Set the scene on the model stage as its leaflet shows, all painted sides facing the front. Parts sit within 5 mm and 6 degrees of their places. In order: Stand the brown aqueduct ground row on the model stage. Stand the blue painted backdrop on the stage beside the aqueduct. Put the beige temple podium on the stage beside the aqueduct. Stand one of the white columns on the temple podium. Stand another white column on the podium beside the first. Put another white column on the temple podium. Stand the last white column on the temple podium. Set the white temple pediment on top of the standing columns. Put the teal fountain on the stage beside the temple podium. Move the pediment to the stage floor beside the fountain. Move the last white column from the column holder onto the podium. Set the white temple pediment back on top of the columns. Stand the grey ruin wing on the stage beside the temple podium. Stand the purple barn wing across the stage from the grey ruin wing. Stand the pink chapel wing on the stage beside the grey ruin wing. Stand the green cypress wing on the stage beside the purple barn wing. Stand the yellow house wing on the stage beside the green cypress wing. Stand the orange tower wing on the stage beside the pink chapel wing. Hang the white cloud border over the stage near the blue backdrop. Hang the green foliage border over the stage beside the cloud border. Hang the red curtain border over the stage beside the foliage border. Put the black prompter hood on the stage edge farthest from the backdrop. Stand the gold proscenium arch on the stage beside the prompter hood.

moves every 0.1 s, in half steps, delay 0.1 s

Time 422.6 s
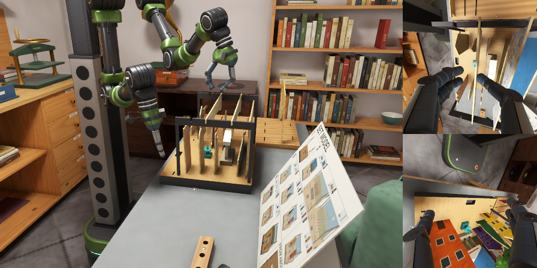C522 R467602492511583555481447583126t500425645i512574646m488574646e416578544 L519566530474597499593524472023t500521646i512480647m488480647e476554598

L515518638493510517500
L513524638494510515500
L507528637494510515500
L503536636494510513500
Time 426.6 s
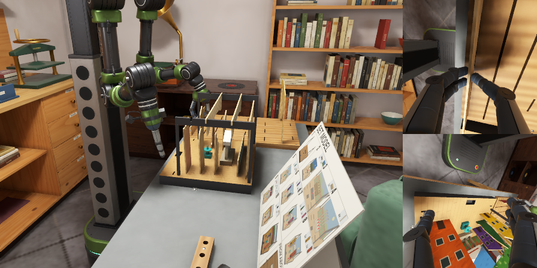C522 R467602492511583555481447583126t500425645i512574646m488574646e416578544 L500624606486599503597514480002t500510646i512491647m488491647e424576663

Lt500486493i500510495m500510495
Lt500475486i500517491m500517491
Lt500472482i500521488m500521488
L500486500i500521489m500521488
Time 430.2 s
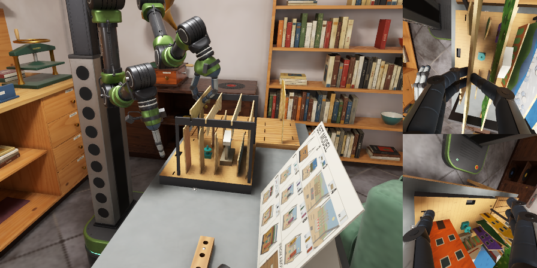C522 R467602492511583555481447583126t500425645i512574646m488574646e416578544 L505574509485599503597515480000t500507644i512493646m488493646e465547585

hold
hold
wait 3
L499498506
hold
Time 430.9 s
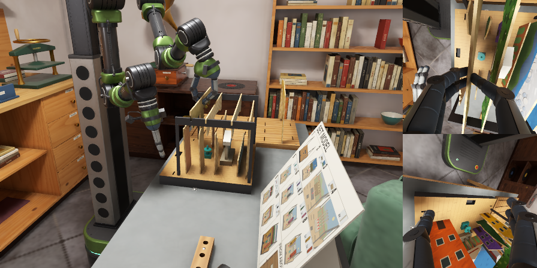C522 R467602492511583555481447583126t500425645i512574646m488574646e416578544 L504575509485599503597515480000t500507644i512493646m488493646e465548586

hold
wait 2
L498502502502500500500
L500504502502500502500t500476486m500523487
L500506502
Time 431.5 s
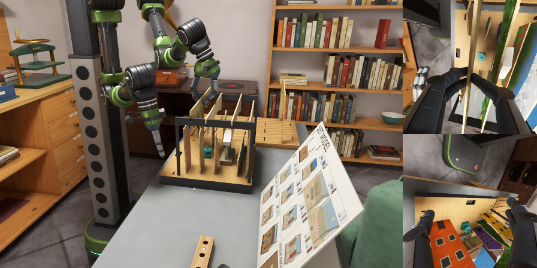C522 R467602492511583555481447583126t500425645i512574646m488574646e416578544 L504575509485599504597516480000t500507644i512493646m488493646e465547586

L500506502502500502500
L498506502
L498506502
hold
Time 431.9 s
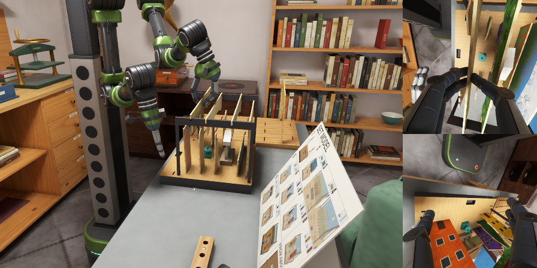C522 R467602492511583555481447583126t500425645i512574646m488574646e416578544 L505576509484599505597517480000t500507644i512493646m488493646e466547585

L499504504
L499504504
L499508504
L499510504
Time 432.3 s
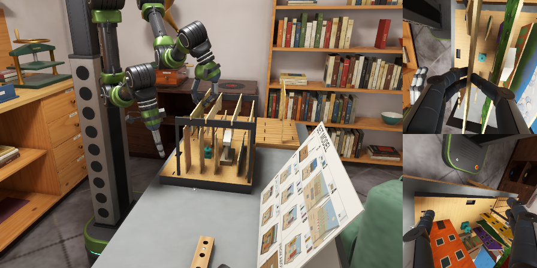C522 R467602492511583555481447583126t500425645i512574646m488574646e416578544 L505577509484599505597517480000t500507644i512493646m488493646e466547586

L499512504
L499512504
L497512504
L497510504
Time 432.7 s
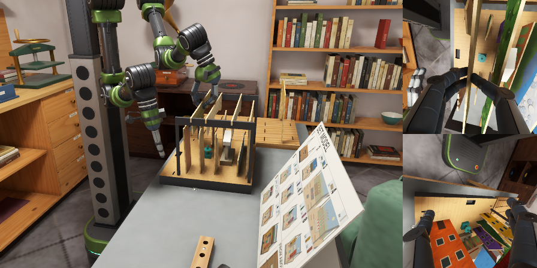C522 R467602492511583555481447583126t500425645i512574646m488574646e416578544 L505579509484599505597517480000t500507644i512493646m488493646e466548586

L497508504
hold
hold
L500498502
hold
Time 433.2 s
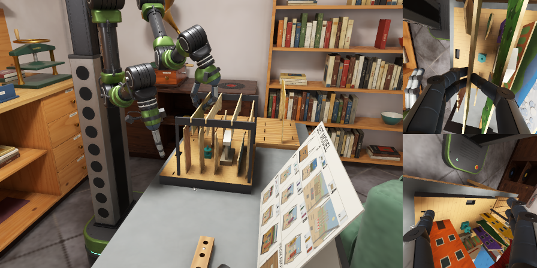C522 R467602492511583555481447583126t500425645i512574646m488574646e416578544 L505580509484599505597517480000t500507644i512493646m488493646e466548586

hold
hold
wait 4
R500500488498502502500t500504500i500496500m500496500 L497500504t500481490i500518491m500519490
R501504468493504503500t500512500i500488500m500488500 L497502504t500492497i500507497m500508497
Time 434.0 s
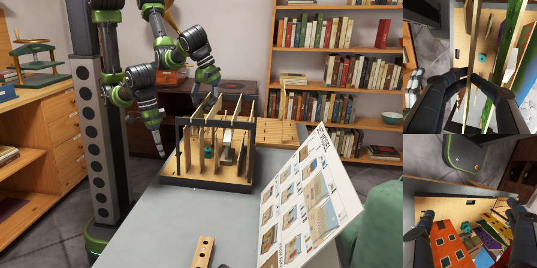C522 R467602491511583555482447583126t500426645i512573647m488573647e416578544 L505580509484599505597517480000t500508644i512493646m488493646e466548586

R502508438489508506500t500512500i500488500m500488500 Lt500501500i500499500m500499500
R504512413484512510500t500511500i500489500m500489500 L497500504t500502500i500498500m500498500
R507516392482516511500t500511500i500489500m500489500 L497486504t500503500i500497500m500497500
R513518379478520513500t500512500i500488500m500489500 L499468504500498502500t500503500i500496500m500496500
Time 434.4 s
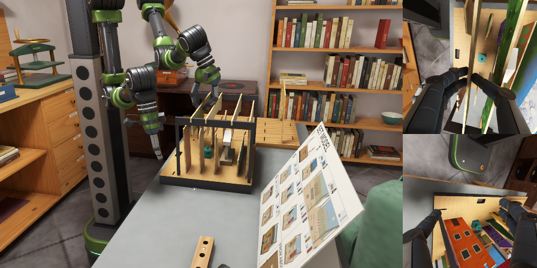C522 R468604478510587548489453587100t500441646i512558647m488558647e421578537 L505580509484599505597517480003t500511645i512490646m488490646e466548586

R522518374475522514500t500511500i500489500m500489500 L501444508t500512500i500489500m500489500
R532518377473526516500t500511500i500489500m500489500 L507430517497496504500t500519500i500481500m500481500
R550518386473530516500t500511500i500488500m500488500 L524434542494492509500t500525500i500475500m500475500
R569520399473532516500t500511500i500488500m500488500 L543448572492488515500t500527500i500472500m500472500
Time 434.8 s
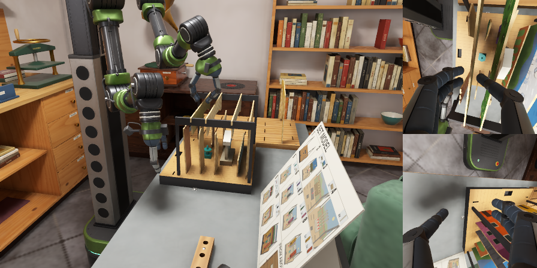C522 R473608456508593535506465593072t500455646i512544647m488544647e428576524 L506570511481598503597519482038t500528645i512473646m488473647e468546585

R586518414473536516500t500512500i500488500m500488500 L557472602489486517500t500528500i500472500m500472500
R599518427473538516500t500512500i500489500m500489500 L564486619487484518500t500528500i500472500m500472500
R607514436473540514500t500507499i500494499m500494499 L563500629485484516500t500527500i500472500m500474500
R613514441476540512500t500503500i500497500m500497500 L558508631486484514500i500479500m500479500
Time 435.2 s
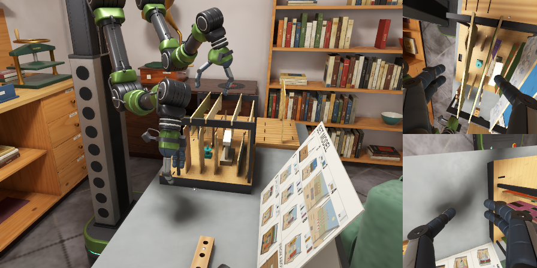C522 R489612441504598520530480593046t500468646i512531647m488532647e439571514 L516566529472596493596527489107t500563646i512439647m488439647e475553597

R612512443476540510500t500507498i500495499m500495499 L550514633486484512500t500511500m500487499
R610512445478538509500t500516496i500488498m500488498 L542520634486484510500t500505499i500495499
R599510451481534507500t500504500i500497500m500497500 L533524637487482508500t500503500i500499500
R585508459483530505500t500495502i500502501m500502501 L524530640487480506500
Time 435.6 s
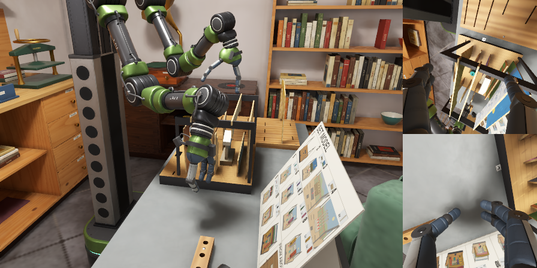C522 R508615431501600507551494586028t500479643i512524645m488524645e455561504 L524569552467593482594533496126t500574645i512426647m488427647e476562613

R564506470487522504500 L514532640489478506500
R542502480491516503500t500495501 L504534640489476504500
R522500489i500502500 L494536639493474503500
R507498497496504499500 L486538638495472503500
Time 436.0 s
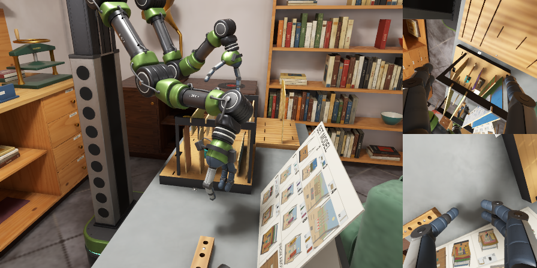C522 R517616426499600501561500580041t500470646i512528647m488528647e465553498 L526575575468590471593535507126t500575646i512426647m488426647e470571629

L480538637497470504500
L476536636497470504500
L472536637497470504500
L470534637499470506500
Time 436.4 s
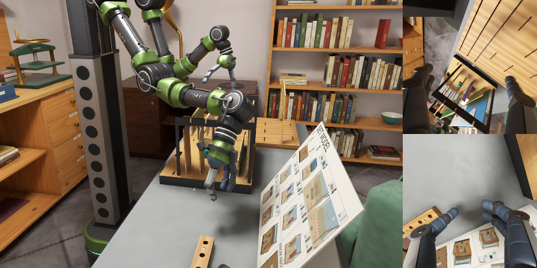C522 R517616426499600500561500579042t500470646i512529647m488528647e465553498 L523582598472589463590537523126t500575646i512426647m488426647e458576642

L468536637501468506500
L467534634501468506500
L467536634501468506500
L467534634499468508500
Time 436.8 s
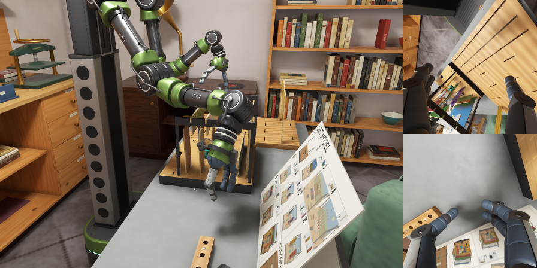C522 R517616426499600500561500579042t500470646i512529647m488528647e465553498 L518588621477587457582541539126t500575646i512426647m488426647e444578650

L466536636499466508500
L467536634499466508500
L466536636499468508500
L467536634498468510500
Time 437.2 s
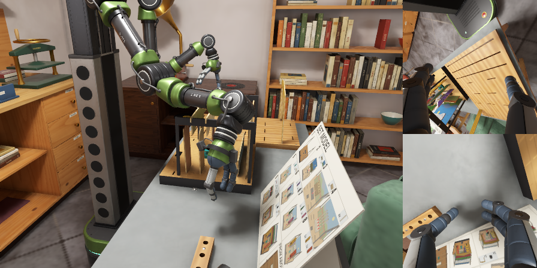C522 R517616426500600500561500579042t500470646i512529647m488528647e465553498 L512594644482586451571546554126t500575646i512426647m488426647e434578649

L467536634498468510500
L467534630498470510500
L469530619498474510500
L474526603499478508500
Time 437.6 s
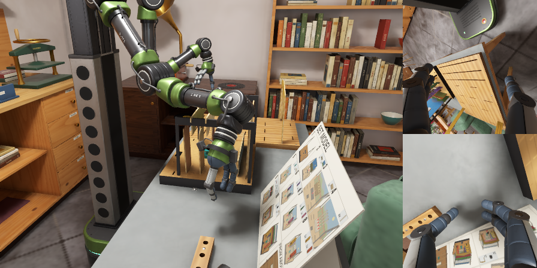C522 R517616426499600500561500579042t500470646i512529647m488528647e465553498 L507599666487583446557551564126t500575646i512426647m488426647e434578647

L482520578499482506500
L487514557501488504500
L493508531501494504500
hold
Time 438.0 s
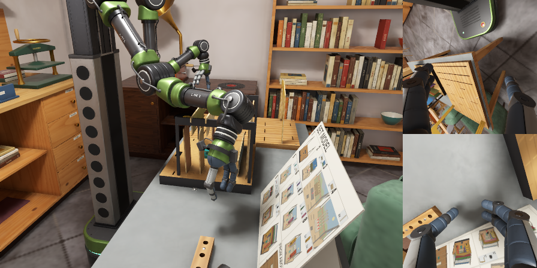C522 R517616426499600500561500579042t500470646i512529647m488528647e465553498 L504602677489583445550553569126t500575646i512426647m488426647e437578648

hold
hold
L498500502
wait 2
L498502500
hold
